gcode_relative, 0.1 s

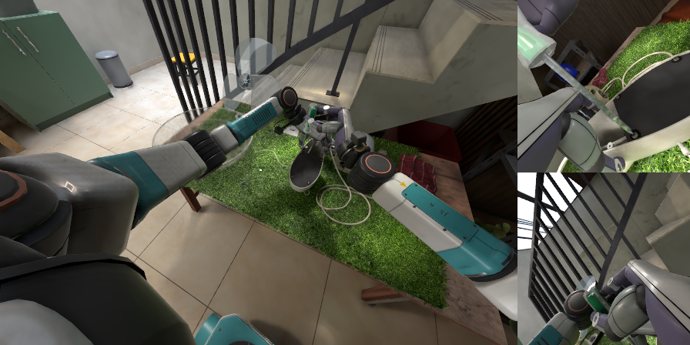R 621 155 274, 10 99 -12, 96 -6 27, 17, tips 15 30 122, 21 62 123, 4 62 122, -12 59 119, -27 59 108. L 697 130 93, 20 -15 -97, -13 97 -18, 71, tips 15 -6 122, 21 -96 121, 3 -88 124, -12 -87 120, -28 -88 105. Camera 175 42 544, 53 35 -77, 55 -84 0

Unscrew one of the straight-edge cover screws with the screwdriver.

T1 G91 G1 X0.0 Y0.0 Z0.0 A0.9 B0.2 C-5.5 S2.0
T2 G91 G1 X0.0 Y0.0 Z0.0 A0.0 B0.0 C0.0 S56.3
T2 M100 (index) 1.1 0.4 0.1
T2 M100 (middle) 1.0 0.2 -0.6
